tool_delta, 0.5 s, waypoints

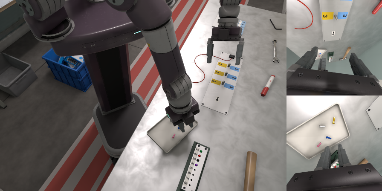R 145 628 313, 26 96 -7, 88 -21 43, 24. L 303 538 542, -2 78 -63, 82 -35 -46, 94. Camera 691, -1 82 58, 100 1 0

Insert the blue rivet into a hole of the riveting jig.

R527483513512526410500 L500500500
